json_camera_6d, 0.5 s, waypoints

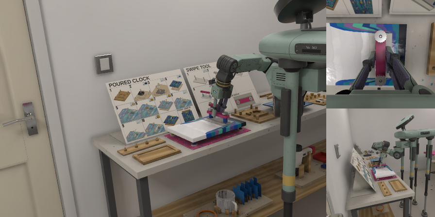R 251 18 1566, -9 84 54, 85 -22 49, 23. Base. Camera 539, -9 -96 -26
{"arm": {"position": [0.251, 0.018, 1.566], "rotation": [-0.526, -0.497, 0.690, 0.845, -0.220, 0.487], "gripper": 0.023}, "base": [0.000, 0.000, 0.000]}

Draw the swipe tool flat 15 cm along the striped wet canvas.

{"arm": {"position": [0.246, 0.003, 1.558], "rotation": [-0.530, -0.490, 0.692, 0.843, -0.222, 0.489], "gripper": 0.000}, "base": [0.000, 0.000, 0.000]}
